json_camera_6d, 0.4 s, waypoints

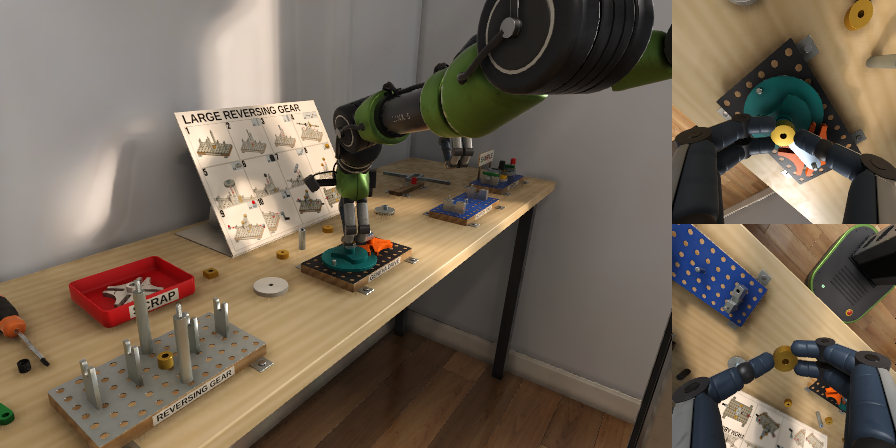R 254 -127 998, -2 94 35, 12 35 -93, 16, tips 0 -18 129, 12 15 130, -12 16 131. L 25 31 830, -2 94 35, -17 -35 92, 17, tips 0 18 128, 12 -16 130, -12 -16 129. Base. Camera 1177, 2 -94 -35
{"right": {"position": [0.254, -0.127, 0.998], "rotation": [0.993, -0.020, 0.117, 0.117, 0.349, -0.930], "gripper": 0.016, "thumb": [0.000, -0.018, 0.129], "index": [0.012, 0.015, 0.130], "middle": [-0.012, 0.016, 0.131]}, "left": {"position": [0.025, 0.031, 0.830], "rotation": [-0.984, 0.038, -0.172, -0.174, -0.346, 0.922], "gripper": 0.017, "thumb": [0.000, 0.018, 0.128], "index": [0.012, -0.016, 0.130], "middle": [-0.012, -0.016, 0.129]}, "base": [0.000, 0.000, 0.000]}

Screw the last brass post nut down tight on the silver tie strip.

{"right": {"position": [0.254, -0.127, 0.998], "rotation": [0.993, -0.020, 0.117, 0.117, 0.349, -0.930], "gripper": 0.002, "thumb": [0.000, -0.013, 0.127], "index": [0.012, 0.013, 0.129], "middle": [-0.012, 0.011, 0.128]}, "left": {"position": [0.027, 0.032, 0.830], "rotation": [-0.828, -0.213, 0.519, 0.561, -0.275, 0.781], "gripper": 0.002, "thumb": [0.000, 0.011, 0.125], "index": [0.012, -0.012, 0.128], "middle": [-0.012, -0.012, 0.128]}, "base": [0.000, 0.000, 0.000]}
